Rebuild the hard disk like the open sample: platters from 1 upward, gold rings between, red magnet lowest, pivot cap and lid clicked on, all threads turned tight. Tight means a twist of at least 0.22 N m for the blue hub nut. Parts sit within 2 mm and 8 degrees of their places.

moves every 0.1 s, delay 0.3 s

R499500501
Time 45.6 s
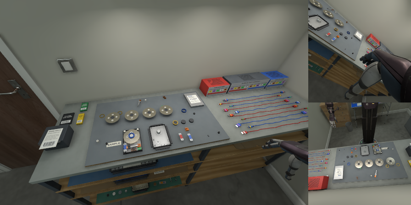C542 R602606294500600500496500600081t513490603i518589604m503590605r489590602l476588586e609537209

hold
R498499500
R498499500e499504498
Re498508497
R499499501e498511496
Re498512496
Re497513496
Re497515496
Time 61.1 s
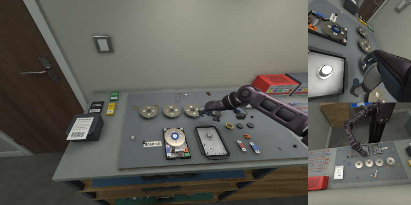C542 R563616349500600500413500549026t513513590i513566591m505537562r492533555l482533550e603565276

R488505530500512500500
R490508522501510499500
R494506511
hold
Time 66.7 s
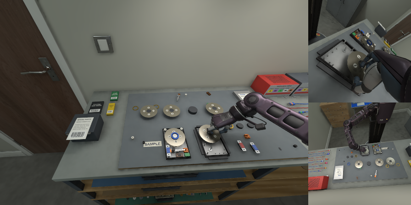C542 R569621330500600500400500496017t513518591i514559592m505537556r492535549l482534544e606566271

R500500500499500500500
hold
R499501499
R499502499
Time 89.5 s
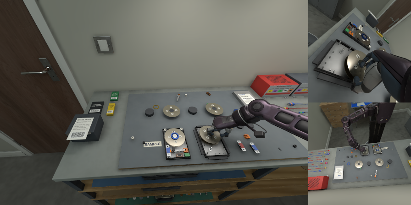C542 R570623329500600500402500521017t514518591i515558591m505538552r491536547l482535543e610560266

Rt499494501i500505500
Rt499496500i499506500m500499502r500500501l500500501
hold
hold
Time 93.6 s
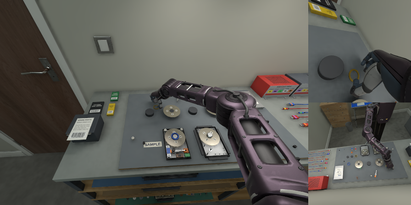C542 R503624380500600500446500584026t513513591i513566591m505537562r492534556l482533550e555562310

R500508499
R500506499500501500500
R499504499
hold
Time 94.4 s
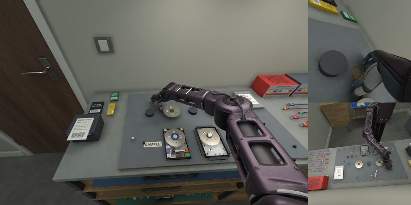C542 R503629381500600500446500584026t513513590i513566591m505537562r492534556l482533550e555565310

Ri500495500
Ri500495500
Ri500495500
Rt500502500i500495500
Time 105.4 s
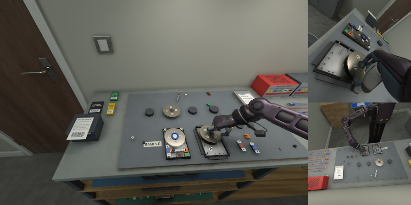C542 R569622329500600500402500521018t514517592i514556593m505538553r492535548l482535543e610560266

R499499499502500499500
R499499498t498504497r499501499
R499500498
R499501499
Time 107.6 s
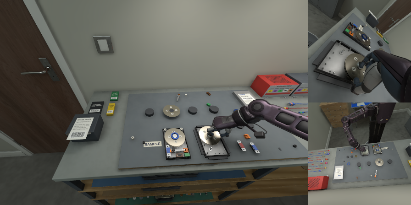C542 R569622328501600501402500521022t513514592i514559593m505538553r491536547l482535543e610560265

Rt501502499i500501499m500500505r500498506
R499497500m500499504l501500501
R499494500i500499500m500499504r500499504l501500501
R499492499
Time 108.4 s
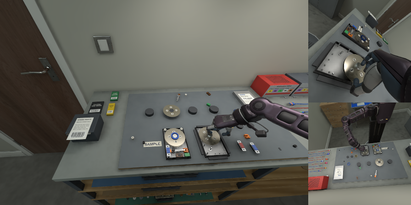C542 R569619328501600501402500521024t513514590i513565591m505536562r491534555l482533547e610559264

Rl500500501
R500499500t500498500i500502500l500500501
R505496503500502500500
R511492508500504500500l501500501
R521494515500507500500
R530498522500510500500
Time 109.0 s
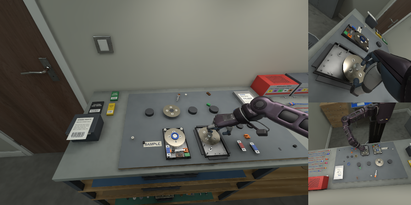C542 R569619329501600501402500521024t513514590i513565591m505536562r491534555l482533549e610559264

R536500526499512500500
R536500526499513500500
R529506521500510500500
R519513514500507499500
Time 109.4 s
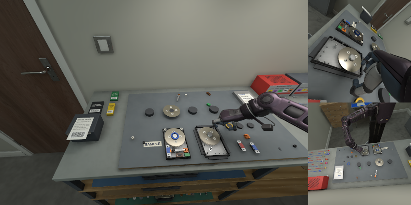C542 R580617336500600501406500533027t513512590i513567591m505536562r491534555l482533550e609560268

R509510506
R502504501
hold
hold
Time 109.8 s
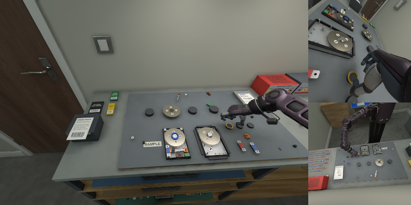C542 R592621344500600499411500545027t513512590i513567591m505536562r491534555l482533550e606562272

hold
hold
hold
R499498500
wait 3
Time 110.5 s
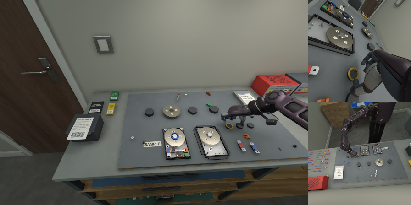C542 R592621344500600500411500546027t513512590i513567591m505536562r491534555l482533550e606562273

R498504499
R498508498
R498510498
R499509499
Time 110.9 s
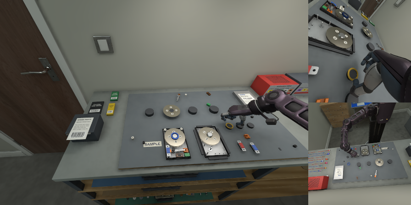C542 R592621345500600500411500546027t513512590i513567591m505536562r491534555l482533550e606562273

R499506499
R499503499
R499501499
hold
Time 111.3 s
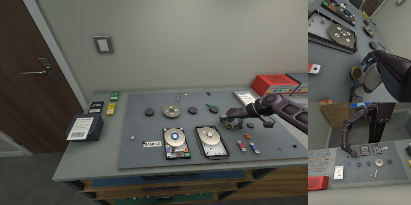C542 R592625344500600500411500546027t513512590i513567591m505536562r491534555l482533550e605564273

hold
Rt500504500i500495500
hold
Ri500495500
Rt500502500i500495500
Rt500502500i500495500
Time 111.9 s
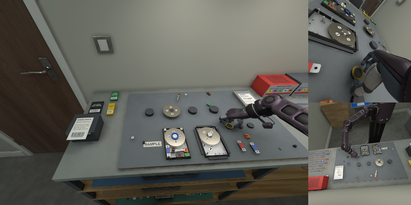C542 R592626344500600500411500546024t513514590i513565592m505536562r491534555l482533550e605564273

Rt500499500i501495500
Rt500496500i501495500
Rt500501500i500499500
Rt500505499i500497498m500500499r500500499l500500499
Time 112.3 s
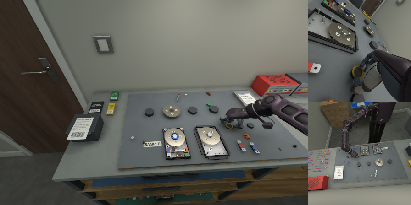C542 R592626344500600500411500545018t513517590i514559592m505536562r491534555l482533550e605564273

Rt500507499m500500497r500500497l500500498
Ri501495498
Rt500505499i501493498m500500497l500500498
R498495499t500505498i501492497m500500497r500500498l500500498
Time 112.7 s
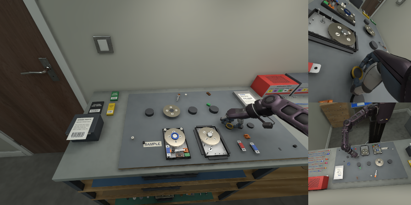C542 R592626344500600500411500546018t513516591i514557592m505536562r491534555l482533549e605564273

R497487498t500506498i501491497r500500498
R489483494501498500500m500500497r500500498l501501498e505490495
R475485488501494501500
R464491483500491501500m500500497r500500498l501501498
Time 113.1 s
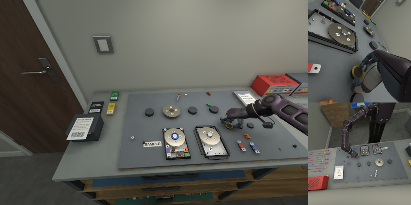C542 R591624344500600500411501546017t514517591i514558592m505536558r491534552l482533547e606563272

R457496480500489500500
R456498480500489500500
R459499481500490500500i501492497m500501499r500501498l499500499
R466502484499492500500
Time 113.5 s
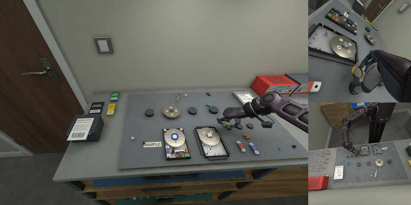C542 R580620339500600501407500537017t514517592i514558592m505536555r492534550l482534545e608561268

R476507489499494501500
R487508493500496501500
R494504497
hold
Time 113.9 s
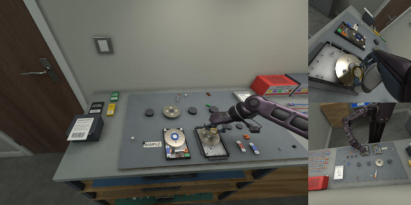C542 R564621332501600500403500524018t514517591i514558592m505537554r492534548l481534543e608562268

Rm500501499r500501499l501501499
hold
R500500500498500500500
R501499500495500500500e497497508
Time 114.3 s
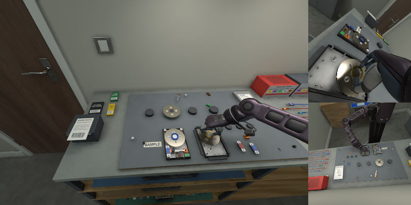C542 R562622331500600500402500521018t514517591i514558592m505538553r492535548l481535543e608562269

R501499500494500500500
hold
R499501500
hold
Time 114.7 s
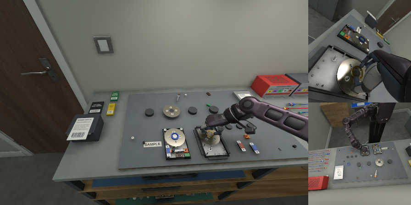C542 R563622331500600495402501521018t514517591i514558592m505538553r492535547l482535542e607561271

R499502499
R499503499
R499505499
R499505500
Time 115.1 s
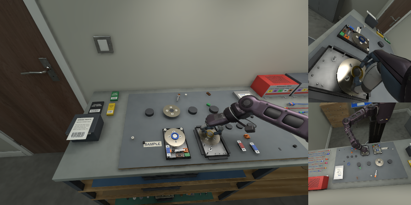C542 R563622331499600494402501521018t514517591i514558592m505538553r492535547l482535542e607561271

R499504500
hold
hold
hold
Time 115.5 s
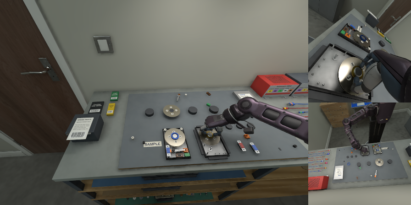C542 R562624331499600494402501521018t514517591i514558592m505538553r492535547l482535542e607562271

Rt500503499i501496499
R499498499t501500500i500499500
Rt500498500i500502500
R499497500t499495500i499505500
R498489501t498493500i499509500m500499502r500500501l500499501
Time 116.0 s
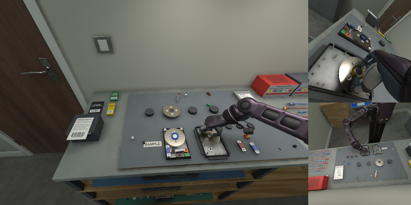C542 R562624330499600494402501521018t514517592i514558592m505538553r492535547l482535542e607562271

R495482504500501500500t499496499m500499505r500498503l500498504
R486482513501503500500t500499499i500504499r500499505l500499503
R475487524501505500500m500500505l501498503
R468493533502507499500m500500505r500500502l500499504
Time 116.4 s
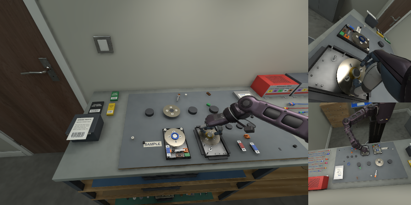C542 R562620331499600494402501522027t513511591i513565592m505537554r492535548l482534544e607561272

R465498536502508499500r500500502
R463499537502509500500m500499503e474501533
R463499537502509500500r500500502e472499531
R464500536503508499500r500500502l501500501e469500531
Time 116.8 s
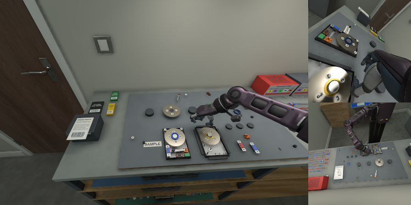C542 R552617342500600496404501529027t513512591i513566591m505537560r492534552l482533548e602561279

R467500533503507499500e470501526
R473504526502506500500r500500502
R480507519502505500500r500500501
R490505509
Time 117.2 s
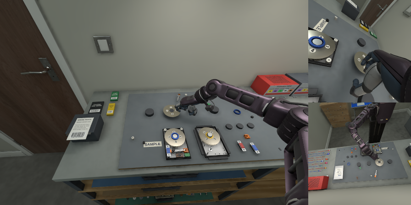C542 R535617360500600498409501542027t513512591i513566591m505536562r492534555l482533550e587561296

R497501502
hold
hold
R499500499
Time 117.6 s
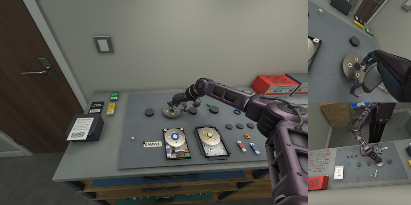C542 R530619366500600500411500546027t513512591i513566591m505536562r492534555l482533550e581562299

hold
hold
R500500499
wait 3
R499504498
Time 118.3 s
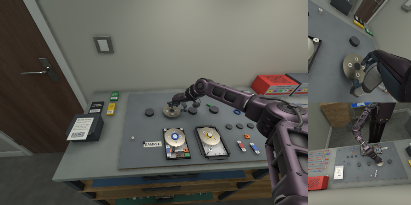C542 R530619366500600500411500546027t513512591i513566591m505536562r492534555l482533550e581563299

R499508497
R499509498
R499508499
R499505499
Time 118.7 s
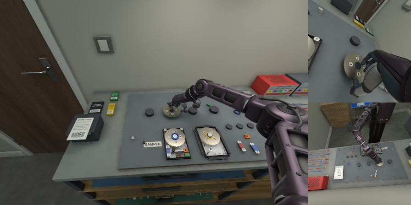C542 R530621365500600500411500546027t513512591i513566591m505536562r492534555l482533550e581564299

R499503499
hold
hold
Rt500505500i500495501
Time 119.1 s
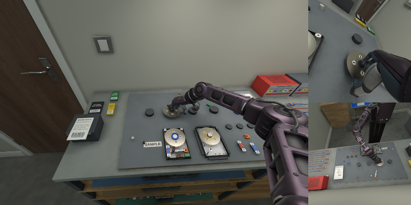C542 R530624365500600500411500546027t513512591i513566591m505536562r492534555l482533550e581565299

hold
hold
Ri501495501
Ri501495500
Rt501501500i501495500
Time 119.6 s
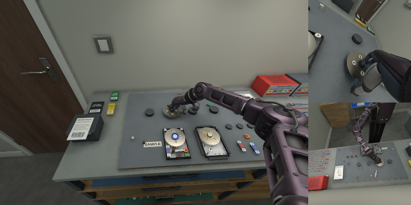C542 R530624365499600500411499546021t513516591i514563591m505536562r492534555l482533550e581565299

Rt501502500i500495500
Rt501500500i500499500
Rt500503499i500497499m500500499r500500499l500500499
R500501499t500506498i501495498m500500497r500500497l500500498
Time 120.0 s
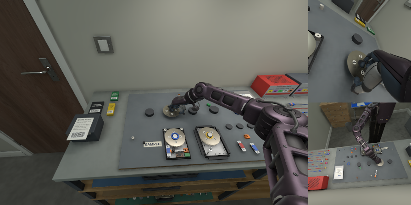C542 R530624365499600500411499546018t514517591i514558591m505536562r492534555l482533550e581565299

Rt500507498i501494498
Rt500508498i501492498m500500497l501500498
R500500499m500500497r500500498l501501498
R500495499r500500498
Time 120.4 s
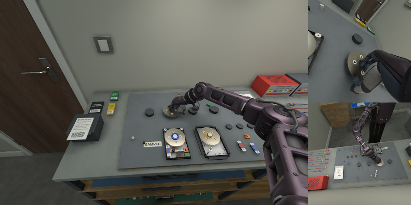C542 R530624365500600500411500546017t514517591i514559591m505536561r492534554l482533549e581565299

R500489499m500500497r500500498l500500498
R499482499t499505498i501494498r500500498l500500498
R498480499t499503498i501496498m500500498r500500498
R498486499m500501499r500501499l500501499
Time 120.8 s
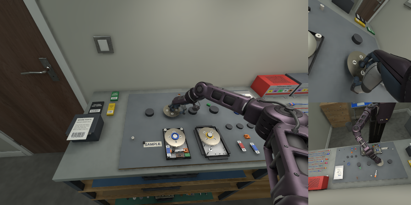C542 R530622365500600500411500546017t514518591i514558592m505536557r492534551l483533546e581564299

Rm500501500
hold
hold
B499498500
